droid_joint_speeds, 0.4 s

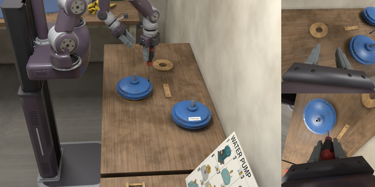R joints -24 21 34 83 0 42 74, 440 -21 239, 0 0 -100, 76 65 0, 33. L joints 36 13 60 115 130 51 -9, 369 249 170, 68 -24 -69, -34 -94 0, 48. Torso joints 809. Base. Camera 261 -1403 1080, 8 79 -61, 100 -9 2

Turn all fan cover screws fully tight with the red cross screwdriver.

[-0.16, -0.05, 0.00, 0.05, 0.00, 0.00, -1.93, 0.75, 0.00, 0.00, 0.00, 0.00, 0.00, 0.00, 0.00, 0.49, 0.000, 0.000, 0.000, 0.000]
